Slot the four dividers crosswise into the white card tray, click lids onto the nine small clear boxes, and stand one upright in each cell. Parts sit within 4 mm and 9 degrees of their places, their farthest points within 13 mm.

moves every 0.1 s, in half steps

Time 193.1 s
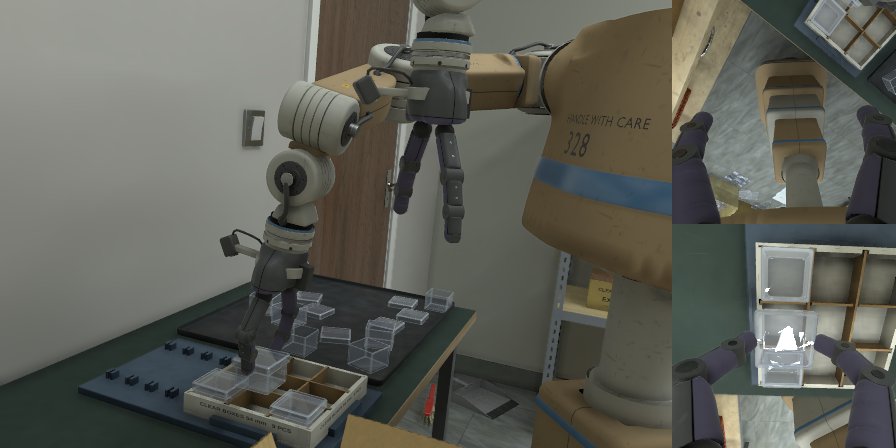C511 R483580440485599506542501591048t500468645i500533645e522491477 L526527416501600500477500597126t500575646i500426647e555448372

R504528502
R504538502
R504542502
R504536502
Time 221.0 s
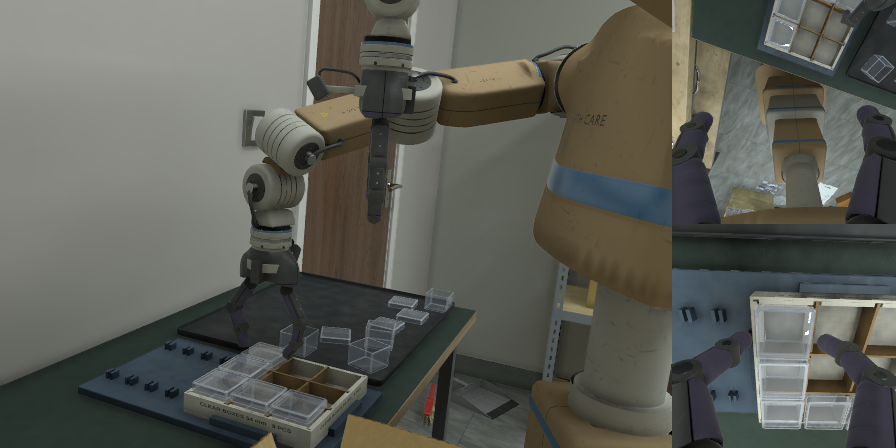C511 R481588473500600501591500458061t500462646i500539647e529499490 L513527434501600500505500600126t500575646i500426647e530448384

R526462526500512500500e479466581
R541470547500524500500e481468612
R557482570500534500500e495474631
R569496583499542498500e508488629
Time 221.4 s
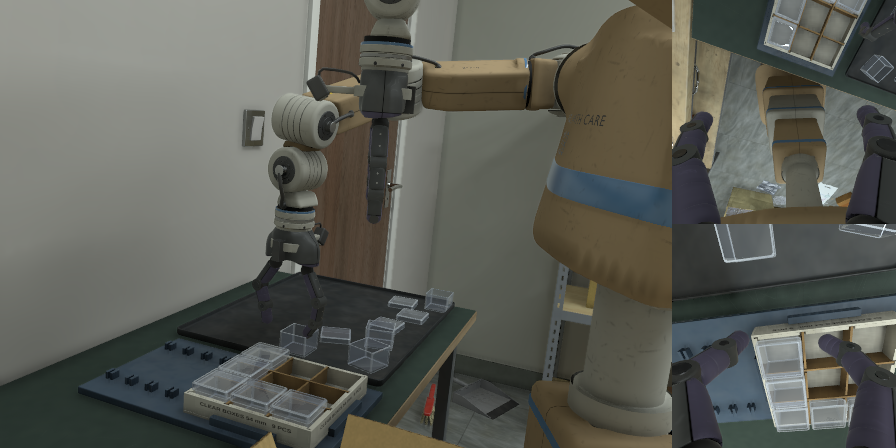C511 R490584484499600501580501440063t500460646i500539647e525492514 L513527434501600500505500600126t500575646i500426647e530448384

R572502588499546498500e517492618
R575504589499546498500e526496609
R575506589499546498500e538500605
R574506587500546497500
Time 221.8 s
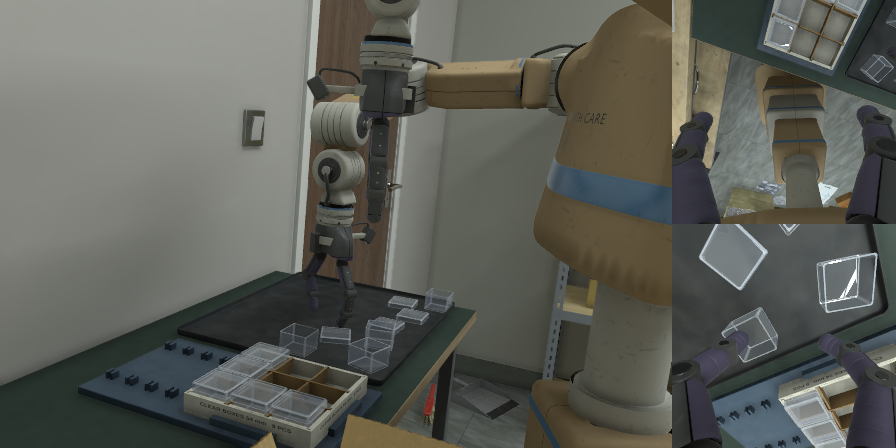C511 R505585504499600500555500416063t500460646i500539647e531490540 L513527434501600500505500600126t500575646i500426647e530447383

R574504587500546497500
R572504588502546499500
R571504587500546500500
R571504587499546498500
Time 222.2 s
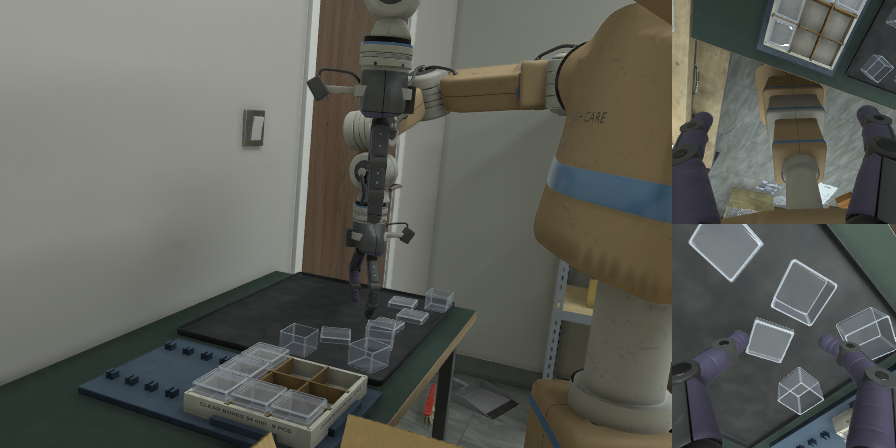C511 R521586523499600500523500403063t500460646i500539647e545492560 L514527435501600500505500600126t500575646i500426647e529447383

R570502585500544497500
R570502585502544499500
R570504585502546499500
R571504587500546500500
